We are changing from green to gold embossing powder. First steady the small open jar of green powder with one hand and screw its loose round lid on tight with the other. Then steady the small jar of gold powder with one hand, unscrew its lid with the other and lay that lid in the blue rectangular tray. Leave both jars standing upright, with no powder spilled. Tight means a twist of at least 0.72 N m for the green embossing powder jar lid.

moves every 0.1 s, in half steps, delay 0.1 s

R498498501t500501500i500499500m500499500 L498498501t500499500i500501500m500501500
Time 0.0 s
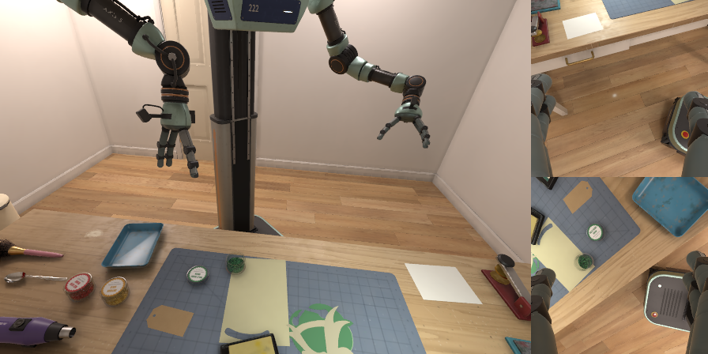C531 R449574378500595470428521566126t500425646i512574647m488574647e388468397 L626580453468563429411505545126t500575645i512426647m488426647e585525544

R498498494498516494500t500509500i500491500m500491500 L492494491494502502500t500491500i500509500m500509500
R497498481494542487500t500512500i500488500m500488500 L482488476483506504500t500488500i500512500m500512500
R495498473490564479500t500511500i500489500m500489500 L467478455470512508500t500489500i500511500m500511500
R495498470489572475500t500508499i500490499m500490499 L454468434459516511500t500492500i500511500m500511500
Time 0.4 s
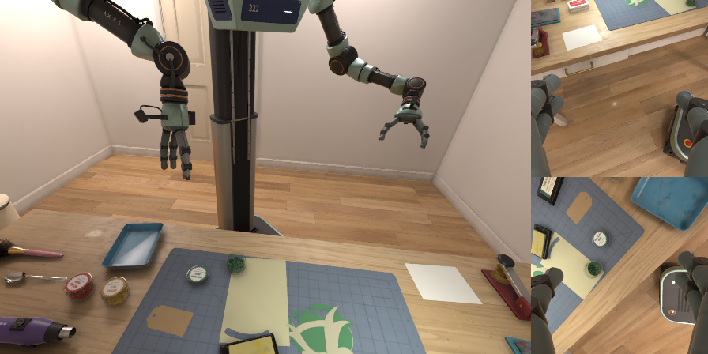C531 R449574374499594467446527579111t500435646i512563647m488563647e386471401 L624579449464556425412507547112t500565646i512436647m488436647e585526542

R496498467488580471500t500506500i500489500m500489500 L448456418448516510500t500493500i500511500m500511500
R494500465487586466500t500506500i500489500m500489500 L448446411441514508500t500494500i500511500m500511500
R496500467486590465500t500506500i500495500m500495500 L450436411437510509500t500494500i500511500m500511500
R495500470487590464500t500507500i500496500m500496500 L453426414434506509500t500494500i500510500m500510500
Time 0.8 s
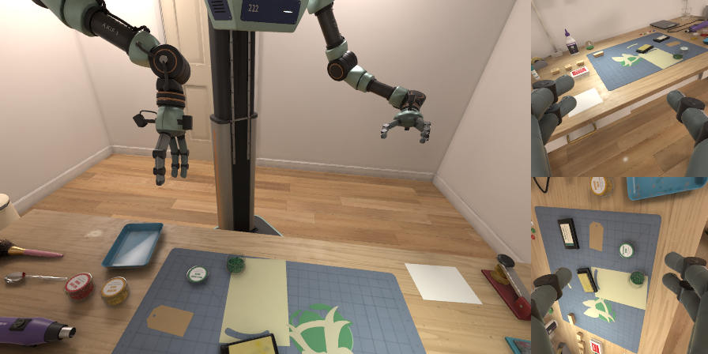C531 R448574367498591459510541591091t500443646i512551647m488551647e383481409 L612568430452520414417521551090t500556646i512449647m488449647e581530529

R496502474488590461500t500508500i500496500m500496500 L456418417431500506500t500493500i500504500m500504500
R496502477488588461500t500500501 L459414422432496503500t500492500i500504500m500504500
R497504479489590459500t500511500i500487499m500487499 L459408424429490506500t500491500
R502506480489588459500t500502500i500499500m500499500 L464406430430484507500t500495500i500508500m500508500
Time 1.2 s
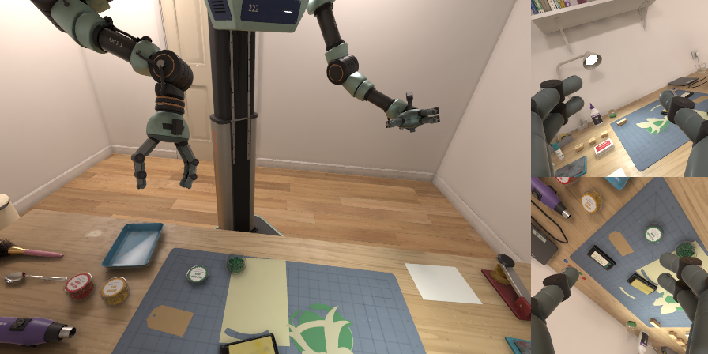C531 R448575361495589454569536563081t500449646i512547647m488547647e383493417 L604551414452479415416539538077t500549646i512455647m488455647e577532511

R501508483488588458500t500503499 L468408438434476506500t500500499i500501500m500501500
R504506486489588457500 L472410445436472508500t500498500
R507508489489588457500i500502500m500502500 L475420455445472510500t500498500
R511510491488588455500 L479432463455472509500t500498500
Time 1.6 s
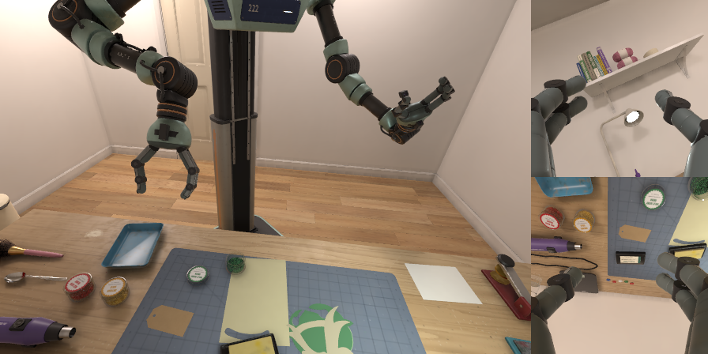C531 R448577356491587452600506493076t500453646i512546647m488546647e387504423 L597528398470432433410544496069t500545646i512459647m488459647e571529493

R513510494491588455500 L485452476468476509500
R516510497491588455500 L490464485478482505500
R520510499491588455500 L493478495488490505500
R524512501491588455500
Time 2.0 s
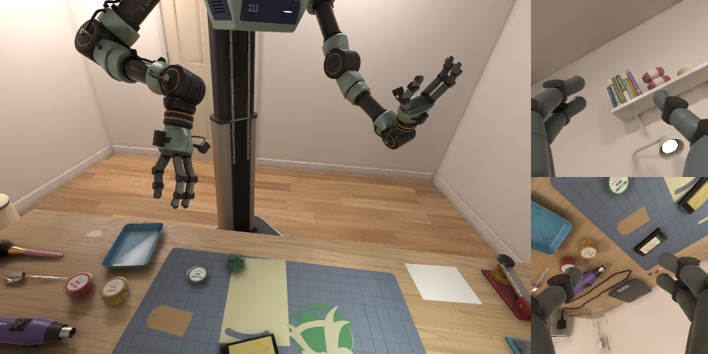C531 R451580354489587452570473434076t500453646i512546647m488546647e394515429 L594518393483418446411536473068t500543646i512458647m488458647e567524482

R525512502491586455500
R529512504492586457500
R535514504494590456500
R541512507494590456500
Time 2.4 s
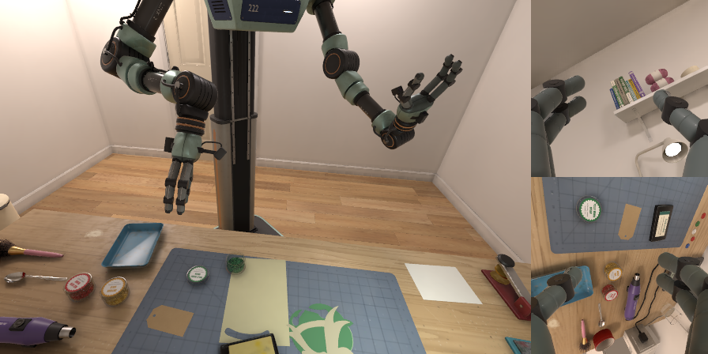C531 R457584354487589455503455411076t500453646i512546647m488546647e404524433 L594517393485417447411535472068t500543646i512458647m488458647e566524481

R543512511493590458500
R546510511493590458500 L500498503
R550508513496590459500
R557508514496590459500
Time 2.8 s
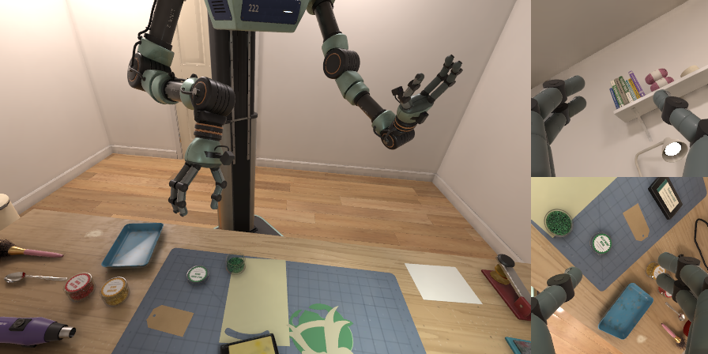C531 R467587356487591460434462436076t500453646i512546647m488546647e417533436 L594518393485417446410535472068t500543646i512458647m488458647e566524481

R558506516498586460500
R555504516500578466500
R549502514499568472500
R542498512499556477500
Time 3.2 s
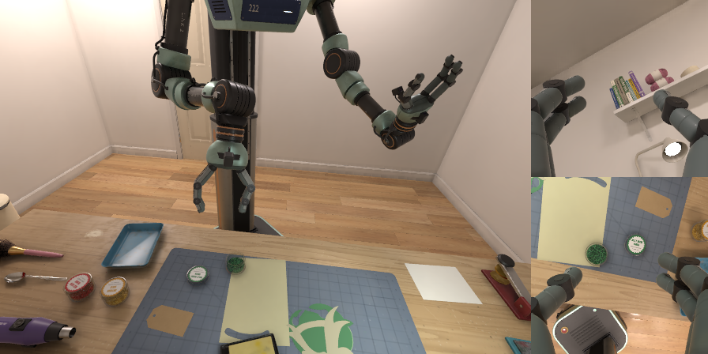C531 R479588359490594466401486490076t500453646i512546647m488546647e431538438 L594518393485417447410535472068t500543646i512458647m488458647e566524481

R536498511500546482500
R533498511501542483500
R525498510502530487500
R511496504500512494500
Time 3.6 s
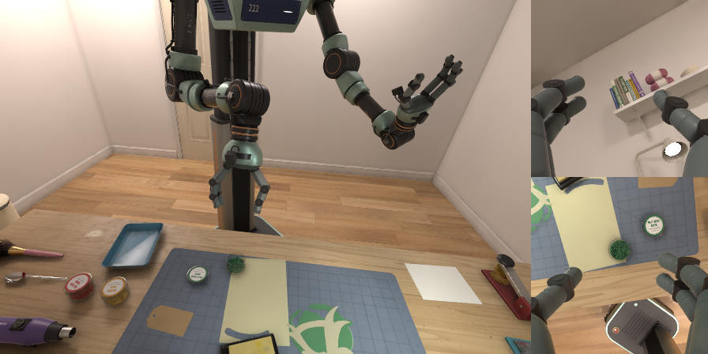C531 R487588361492595470403499525076t500453646i512546647m488546647e440540439 L594517393485417447410535472068t500543646i512458647m488458647e566524481

hold
hold
R498498504500500500500
hold
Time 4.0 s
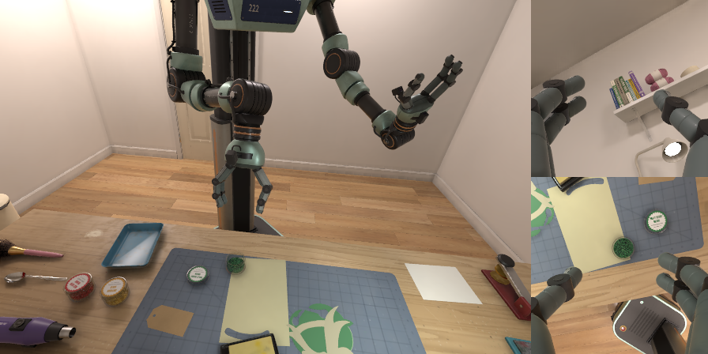C531 R488588361492595470404501527076t500453646i512546647m488546647e442540439 L594518393485417447410535472068t500543646i512458647m488458647e566524481

R500498503
L498494507
hold
hold
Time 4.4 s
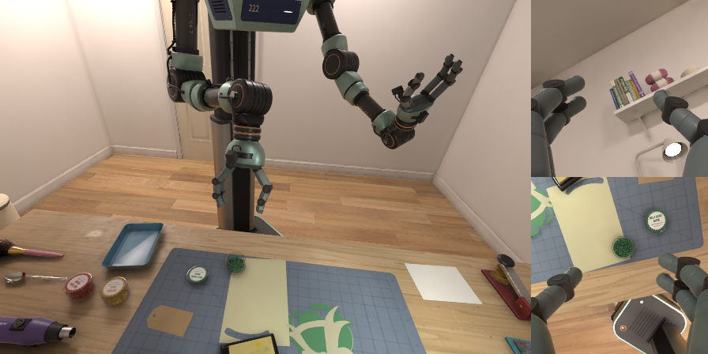C531 R488588361492595470404501527076t500453646i512546647m488546647e442540440 L594517393484417447411535472068t500543646i512458647m488458647e566525482

hold
R498502501 L500500503
R498512501e503514497 L500510503e505508496
R500526503e503530497 L500526503e503528497
R500540503e503542500 L500540503e506536495
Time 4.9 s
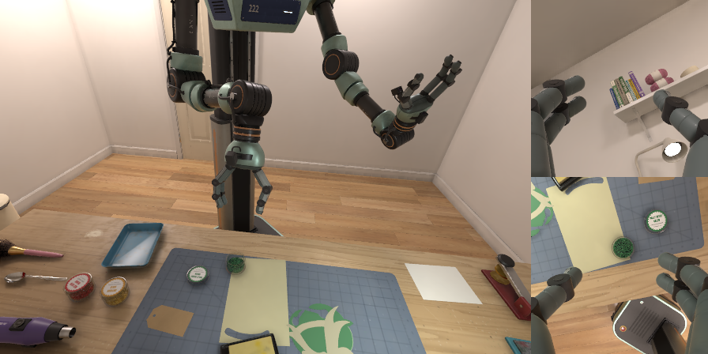C531 R488590361492595470404501527076t500453646i512546647m488546647e442541439 L594518393485417447411535472068t500543646i512458647m488458647e566526482

R501550502e503542500 L500550503e512528487
R498550501e503542500 L498548504e512528487
R498540501e502540499 L500538503e505534493
R498534501e502540499 L498534504e502538499
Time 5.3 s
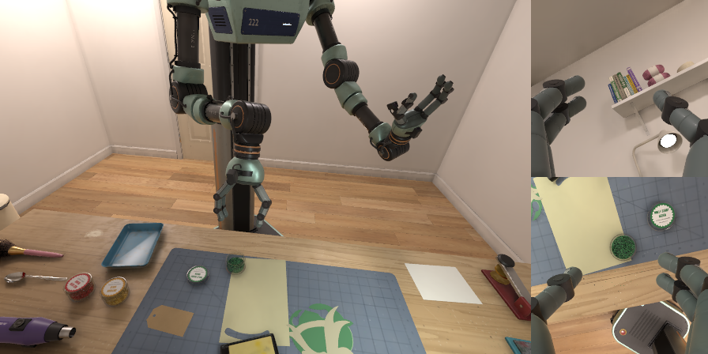C531 R488600361492595470404501527076t500453646i512546647m488546647e442549440 L594529393485417447410535472068t500543646i512458647m488458647e567533480

R500534503e502540499 L498534504e502538499
R500534503e502540499 L497534503e502538499
R500536503e502540499 L498536501e503538497
R498534501e502542496 L500532503e497544503
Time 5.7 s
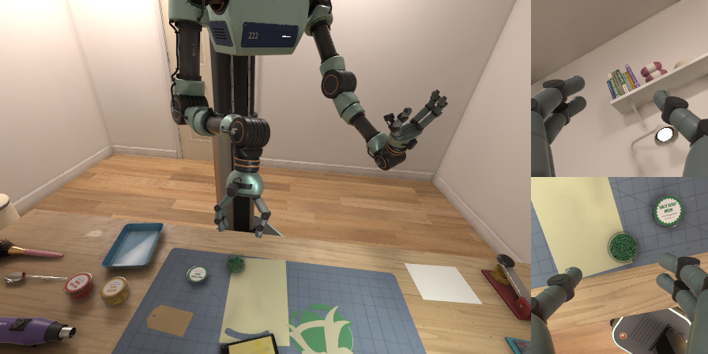C531 R488609361492595470404501527076t500453646i512546647m488546647e442558440 L594537393484417447411535472068t500543646i512458647m488458647e567542480

R498520501e502534496 L500518503e492544509
hold
hold
hold
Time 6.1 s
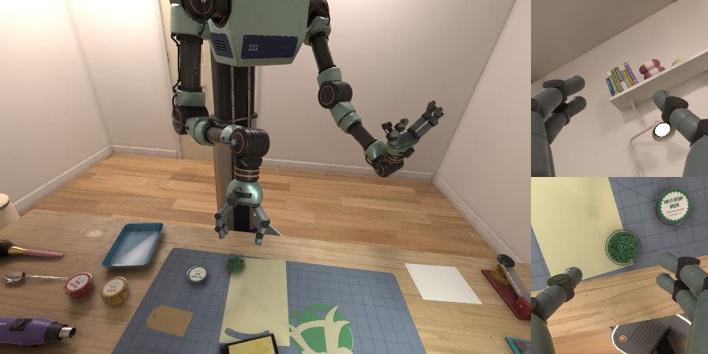C531 R488614361492595470404501527076t500453646i512546647m488546647e442565439 L594542393484417447411535472068t500543646i512458647m488458647e566550482

hold
hold
R498516494500506500500t500505500i500495500m500495500
R495536488500512500500
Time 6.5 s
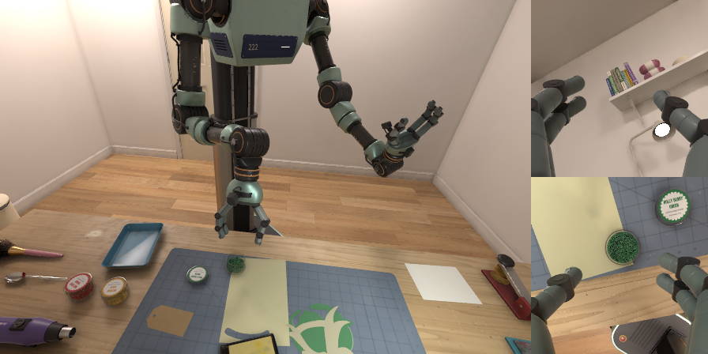C531 R488614361492595470404501527076t500453646i512546647m488546647e442565439 L594542393485417447410535472068t500543646i512458647m488458647e566550482

R493550485500514500500t500505500i500495500m500495500
R492558481500512500500t500504500
R491554484t500513498i500490499m500490499
R492542488t500505500i500496500m500496500
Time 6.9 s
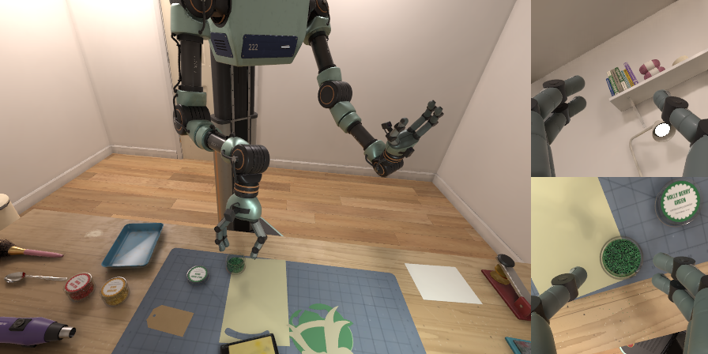C531 R487624357489595471407500536065t500459646i512541647m488541647e444565437 L594542393485417447410535472068t500543646i512458647m488458647e566550482

R495530494t500497500i500501500m500501500 L498496504499500498500
R497520497
R499510498
hold
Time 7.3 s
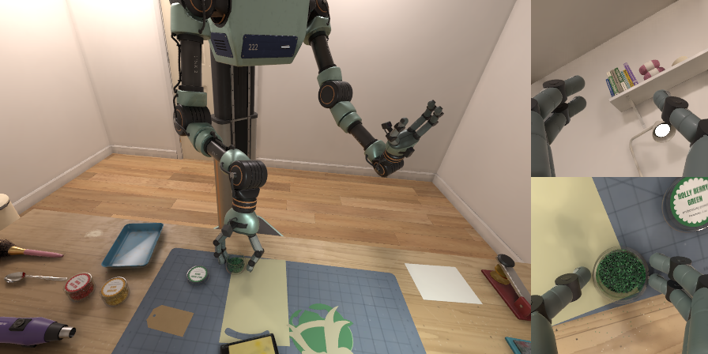C531 R486631355489595471407500537060t500461645i512538647m488538646e445564435 L594542393484417447411535472068t500543646i512458647m488458647e566550482

Rm500502501
Rm500503501
hold
hold
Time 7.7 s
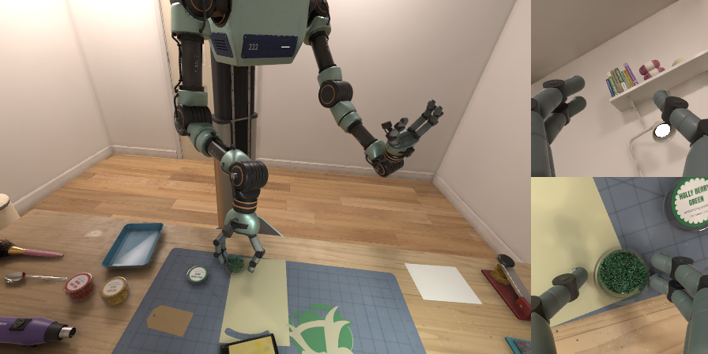C531 R486631355489595472407500537063t500459645i512539647m488539646e445564434 L594542393484417447411535472068t500543646i512458647m488458647e566550482

R497500503t500501500i500499500m500501501
R497496503t500506500i500496500m500496501
Rt500516498i500488499m500488499
Rt500528493i500478496m500478496
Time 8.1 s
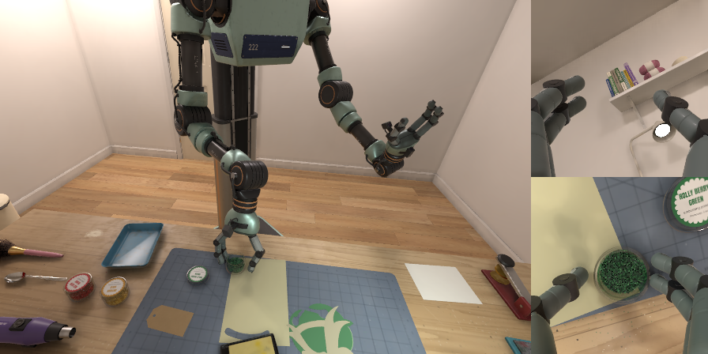C531 R486631355489595472407500537061t500461645i512539647m488538646e445564435 L594542393484417447411535472068t500543646i512458647m488458647e566550482

Rt500532489i500473493m500473493 L498498504
Rt500528489i500477493m500475493
Rt500529489i500475493m500473492
R498494501
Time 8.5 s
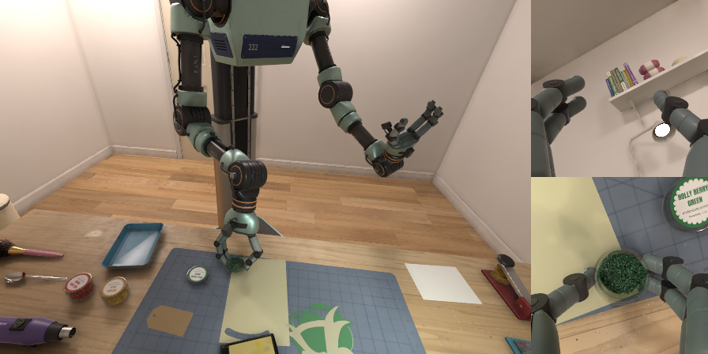C531 R485631355489595471407500536042t500471644i512530646m488531646e444564435 L594542393484417447411535472068t500543646i512458647m488458647e566550482

R498480501500502500500t500530489
R503464500
R517446499503496497500
R539436496507486496500
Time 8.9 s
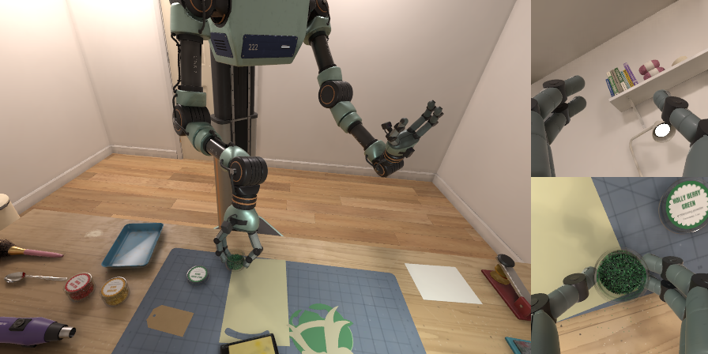C531 R486627355489595471407500537042t500471644i512529646m488530646e444564435 L594542393484417447411535472068t500543646i512458647m488458647e566550482

R570434493512474492500
R596442492519464489500
R608448492520458486500
R615450494517454483500
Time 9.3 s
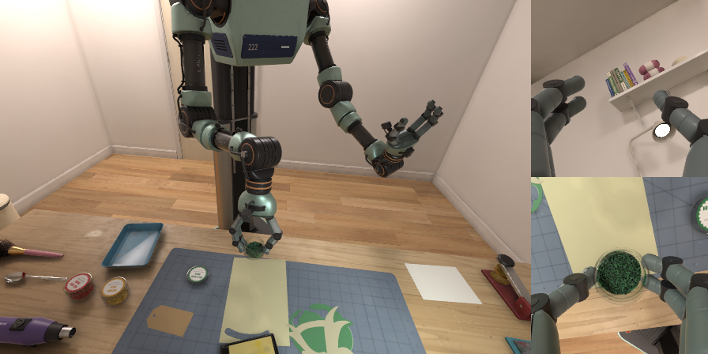C531 R500614354499598479402503520042t500471644i512529646m488530646e452563428 L594542393484417447411535472068t500543646i512458647m488458647e566550482

R614448498516452481500
R611442500513450481500
R609432504510448478500
R600426509509450479500
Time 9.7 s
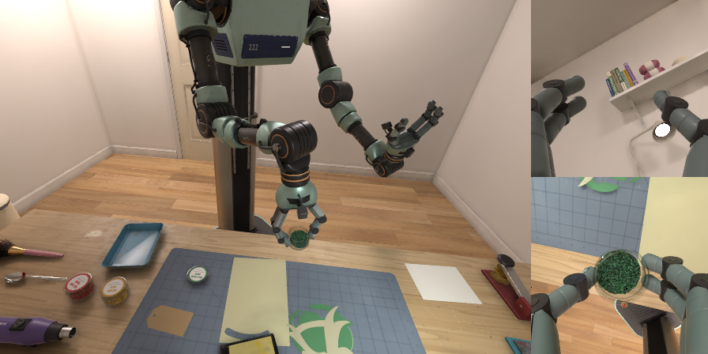C531 R526603353516599494402515485042t500471644i512529646m488530646e468557418 L594542393484417447411535472068t500543646i512458647m488458647e566550482

R594418512506450479500
R591414514505450478500
R588408517502450477500
R582406522501450476500
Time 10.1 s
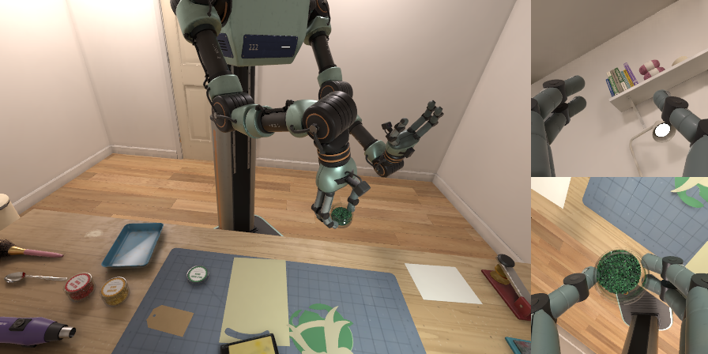C531 R548586355531595509419531451042t500471644i512529646m488530646e481548411 L594542393484417447411535472068t500543646i512458647m488458647e566550482

R577400526498448476500
R570400530498450476500
R565398534498450476500
R562396536495448475500
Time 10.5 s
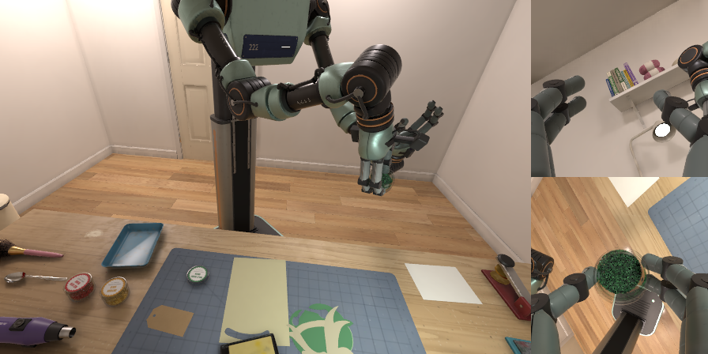C531 R566565361541588523450543425042t500471644i512529646m488530646e492537405 L594542393484417447411535472068t500543646i512458647m488458647e566550482

R559394542494446474500
R554396548492446472500
R551404559489446472500
R548418569489446472500
